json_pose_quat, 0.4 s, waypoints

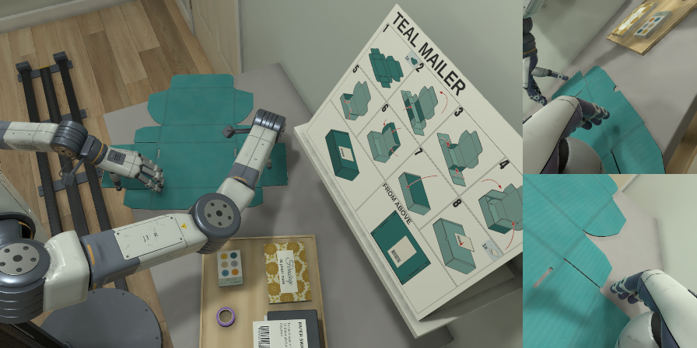R 719 -84 29, 1 -15 -99, 65 75 -11, 96, tips 15 -12 123, 21 106 124, 4 106 125, -13 107 122, -28 104 102. L 371 55 34, 11 -13 -98, -65 74 -18, 96, tips 15 12 123, 21 -106 124, 4 -106 126, -13 -107 122, -28 -104 102. Base. Camera 170 -659 1096, 37 41 -83, 74 -67 0
{"right": {"position": [0.719, -0.084, 0.029], "rotation": [0.029, 0.348, 0.935, -0.068], "gripper": 0.096, "thumb": [0.015, -0.012, 0.123], "index": [0.021, 0.106, 0.124], "middle": [0.004, 0.106, 0.125], "ring": [-0.013, 0.107, 0.122], "little": [-0.028, 0.104, 0.102]}, "left": {"position": [0.371, 0.055, 0.034], "rotation": [0.030, -0.352, 0.932, -0.083], "gripper": 0.096, "thumb": [0.015, 0.012, 0.123], "index": [0.021, -0.106, 0.124], "middle": [0.004, -0.106, 0.126], "ring": [-0.013, -0.107, 0.122], "little": [-0.028, -0.104, 0.102]}, "base": [0.000, 0.000, 0.000]}

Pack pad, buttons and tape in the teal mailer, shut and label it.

{"right": {"position": [0.714, -0.083, 0.019], "middle": [0.004, 0.105, 0.125]}, "left": {"position": [0.376, 0.055, 0.024]}}
